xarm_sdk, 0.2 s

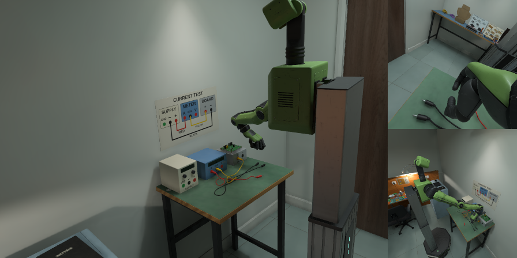R 442 -453 123, -4 -16 -99, -99 14 2, 8, tips 18 31 106, 18 64 108, 6 43 74, -10 40 66. Base. Camera -356 1056 801, 62 -73 -29, -77 -63 -8
arm.set_servo_cartesian([442.2, -452.5, 123.2, 179.1, -9.3, -97.9])
arm.set_gripper_position(68)
arm.move_thumb(17.6, 30.8, 106.3)
arm.move_index(17.8, 63.8, 107.6)
arm.move_middle(5.8, 43.1, 73.6)
arm.move_ring(-10.1, 40.1, 66.0)
base.move(0.0, 0.0, 0.0)

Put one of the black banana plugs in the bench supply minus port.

arm.set_servo_cartesian([443.0, -452.2, 101.0, 178.8, -9.5, -97.7])
arm.set_gripper_position(69)
arm.move_thumb(17.9, 31.0, 106.3)
arm.move_index(17.1, 63.4, 107.4)
arm.move_middle(5.7, 43.3, 73.9)
arm.move_ring(-10.1, 40.0, 66.1)
